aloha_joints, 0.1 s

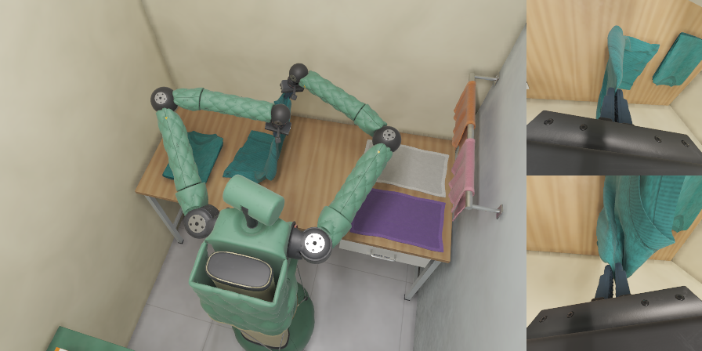R joints 104 26 -86 90 -78 78 -141, 837 55 1234, 15 33 -93, -46 86 22, 6. L joints 127 32 -101 124 109 -92 86, 576 46 1245, 20 20 -96, -1 98 20, 2. Torso joints 671. Base. Camera -510 -339 2698, 49 22 -84, 27 -96 -10
[2.222, 0.556, -1.763, 2.157, 1.896, -1.610, 1.508, 0.02, 1.816, 0.453, -1.506, 1.576, -1.359, 1.369, -2.455, 0.05, 0.671, 0.000, 0.000, 0.000]

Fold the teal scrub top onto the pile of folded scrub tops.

[2.185, 0.482, -1.779, 2.138, 1.889, -1.573, 1.553, 0.00, 1.792, 0.514, -1.530, 1.614, -1.347, 1.348, -2.464, 0.06, 0.670, 0.000, 0.000, 0.000]
